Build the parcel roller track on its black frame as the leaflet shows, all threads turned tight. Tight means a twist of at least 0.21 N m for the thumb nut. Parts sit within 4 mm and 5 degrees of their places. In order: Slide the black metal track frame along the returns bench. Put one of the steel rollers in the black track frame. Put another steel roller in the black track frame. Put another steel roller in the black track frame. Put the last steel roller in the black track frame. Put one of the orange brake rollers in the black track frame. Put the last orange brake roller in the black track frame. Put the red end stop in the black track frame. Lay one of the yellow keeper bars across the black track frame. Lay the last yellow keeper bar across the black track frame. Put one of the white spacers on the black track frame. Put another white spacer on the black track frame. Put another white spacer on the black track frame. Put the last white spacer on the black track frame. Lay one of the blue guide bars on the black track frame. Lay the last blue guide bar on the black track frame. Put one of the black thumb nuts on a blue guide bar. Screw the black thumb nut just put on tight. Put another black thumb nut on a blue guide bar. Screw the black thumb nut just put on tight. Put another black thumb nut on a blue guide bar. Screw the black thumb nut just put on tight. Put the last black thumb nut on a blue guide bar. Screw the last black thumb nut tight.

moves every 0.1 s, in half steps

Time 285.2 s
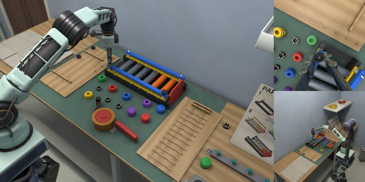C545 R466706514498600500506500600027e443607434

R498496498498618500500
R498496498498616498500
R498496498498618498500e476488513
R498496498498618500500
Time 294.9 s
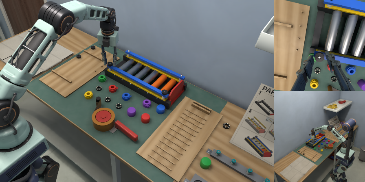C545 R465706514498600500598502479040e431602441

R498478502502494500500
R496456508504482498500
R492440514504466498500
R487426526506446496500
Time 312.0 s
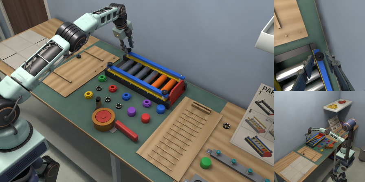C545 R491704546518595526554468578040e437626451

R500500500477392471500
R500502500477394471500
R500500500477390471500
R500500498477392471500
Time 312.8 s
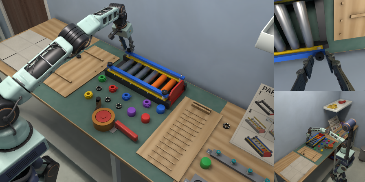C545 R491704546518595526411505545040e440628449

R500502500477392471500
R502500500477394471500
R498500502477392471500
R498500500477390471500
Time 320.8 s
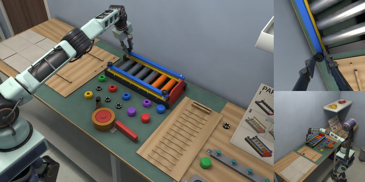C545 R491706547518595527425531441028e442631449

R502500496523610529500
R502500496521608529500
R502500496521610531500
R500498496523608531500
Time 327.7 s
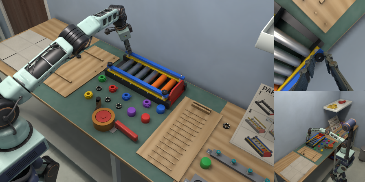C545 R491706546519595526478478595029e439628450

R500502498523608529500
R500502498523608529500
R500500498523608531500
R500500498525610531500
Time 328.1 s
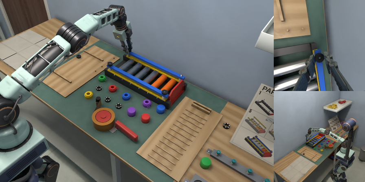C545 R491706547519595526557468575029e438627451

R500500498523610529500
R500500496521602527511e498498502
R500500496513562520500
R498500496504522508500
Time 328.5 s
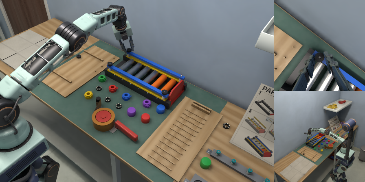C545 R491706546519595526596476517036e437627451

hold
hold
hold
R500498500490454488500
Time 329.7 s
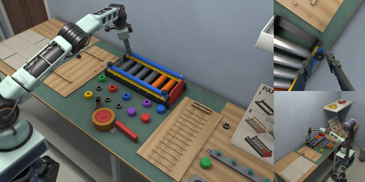C545 R491704546519595526473479594040e439626449

R500500500477394471500
R502500500477392471500
R500500500477392471500
R498500500477394471500
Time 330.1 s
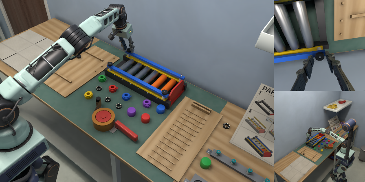C545 R491704546519595526411505545040e441628448

R500500500477392469500
R502502500477392471500
R500500500477392471500
R500500500477394471500
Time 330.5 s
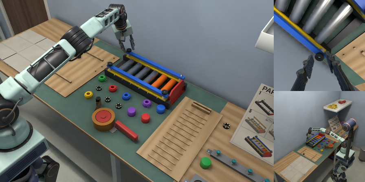C545 R491704546519595526411527465040e442629448

R500500500477392469500e510510498
R500502500477390469500
R500502500477392471500
R500502502477394471500
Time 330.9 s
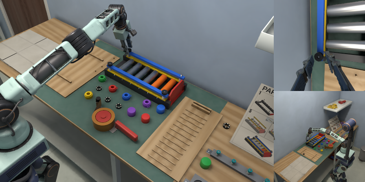C545 R491704546519595526473531409040e444631447

R500508502477394471500
R502510502477394471500
R504508502479398471486
R500504502487438482500
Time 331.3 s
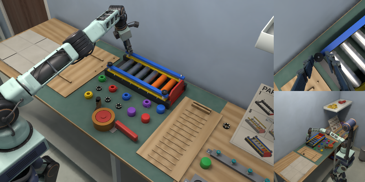C545 R491706546519595526552513416040e444633447

R500502500496478494500
hold
R502500500500508502500
R502500500508546512500
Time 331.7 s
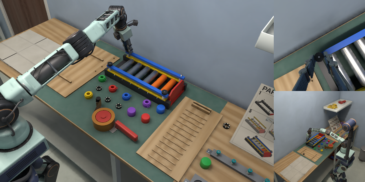C545 R491706546519595526559510420029e444633448

R502500500519586523495e502502498
R502498500525606529500
R502498498525608531500
R502498498525610531500
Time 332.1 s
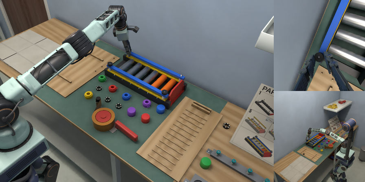C545 R491706547519595526490528405030e443633448

R502498498525610529500
R502498496523612529500
R502498496523610529500
R502498494523608529500
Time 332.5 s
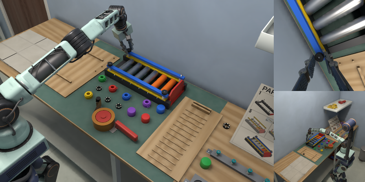C545 R491706547519595526419531449030e442631448

R502498494523610531500
R500498494523610531500e500498502
R498498498523610531500
R500496500523608529500
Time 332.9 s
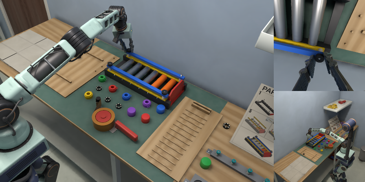C545 R491707546519595526405510530028e442630448

R500498500523608529500
R500498498523608529500
R500500498523606529500
R502500498525610531500
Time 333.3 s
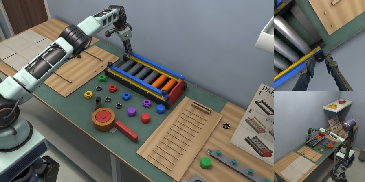C545 R491706546519595526457485589028e439629450

R502498498525610531500
R502498498525610531500e500494498
R502500498523608529500
R502500496523608529500
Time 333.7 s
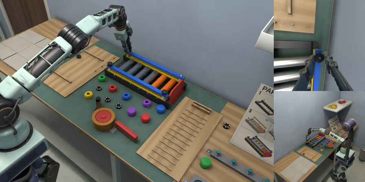C545 R491706547519595526540469586029e438628451

R500500496523608529500
R500500496523610529500
R500500496521600527511
R500500496513564520500
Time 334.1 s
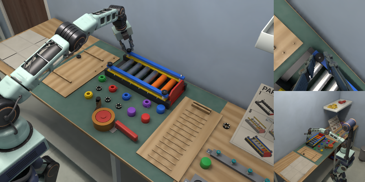C545 R492706546519595526593474525032e436626451

R498498498504522508500
hold
hold
hold
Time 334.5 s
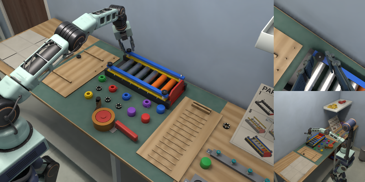C545 R491706546519595526596477515040e436626451

hold
R500498500490454486500
R500494498481408475500e512498490
R500492496477394471500
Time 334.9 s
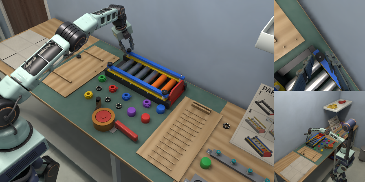C545 R491705546519595526577469556040e437626451

R500492496477392471500
R496496500477392471500
R500500500477390471500
R504500498483390474500
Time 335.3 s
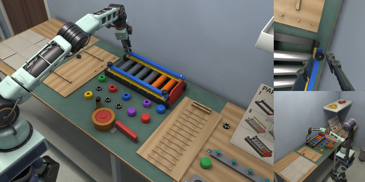C545 R491704546518595527503472596040e439626449

R504502496489388480500e535508471
R506500496493390480500
R504504498497390478500
R502508500501388476500
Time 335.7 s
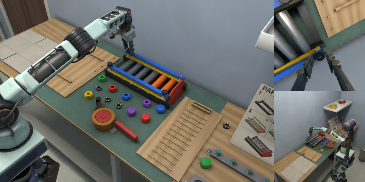C545 R492705545507593535428481566040e446628444

R504508500503390474500
R504510500507390472500
R502508502509400472500
R502508500507436482500
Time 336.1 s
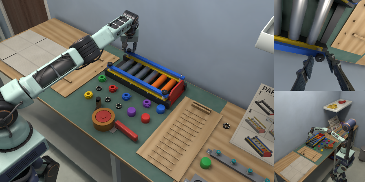C545 R493706545497590543400498497040e451633440

R500504502504476494460
hold
R498504502500500500500
hold
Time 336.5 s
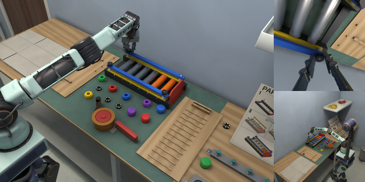C545 R493706545496590543400499493029e452634439

hold
hold
R500502500498502500500e500504498
R500502500498516500500e504492494
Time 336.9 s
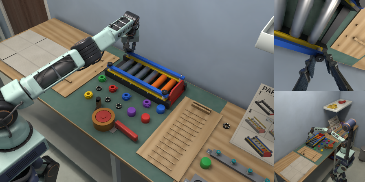C545 R493706545497590543400499495028e452635439

R498502500500530500500
R498502500500536500500
R498502500500536500500
R500502500500538500500
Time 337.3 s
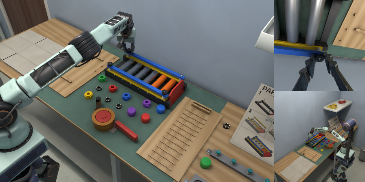C545 R492706545508590542402499521028e452627436

R500500500500534500500
R502500500500522500500
R502500500
hold
hold
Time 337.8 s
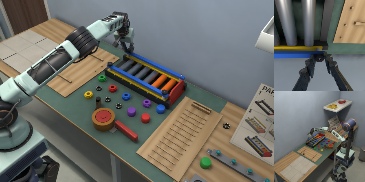C545 R491706545513590541406499533028e450623437

R502500500500516500500
R502500502500530500500
R500498502500536500500
R502498502500534500500
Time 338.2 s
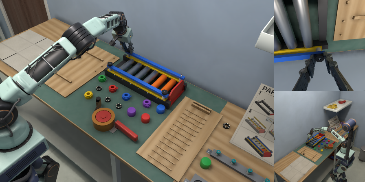C545 R491706545520590538413499549028e446621440

R502498502500522500500
hold
R504498500
hold
R504498500502504500500
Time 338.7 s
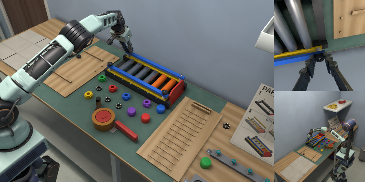C545 R491706546523591535417499556028e444620442

R502498500502516500500
R502498502500530500500
R500496502500538500500
R500496500500536500500
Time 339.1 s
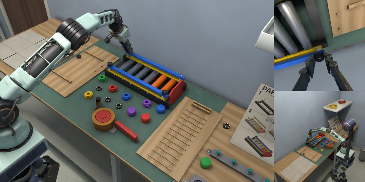C545 R491706546529591531428499570029e440619445

R500496500500522500500
hold
hold
R502496500500514498500
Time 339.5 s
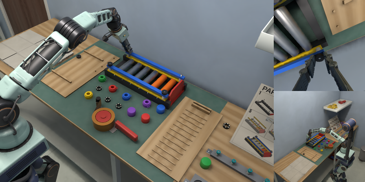C545 R491707546531591528436499576028e438620447

R500496500500528498500
R500496500500534498500
R500496500500534498500
R500496500500534498500
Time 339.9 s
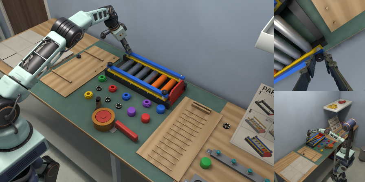C545 R490707546537591519454500589027e433623453

R500496502502534500500
R500496500502522500500
hold
hold
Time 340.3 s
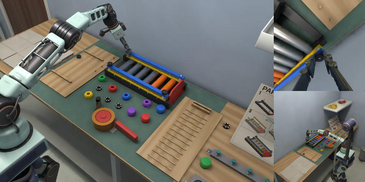C545 R490707547539591514467500594027e430628456

R502496498502504500510
hold
hold
R496502500500502500500
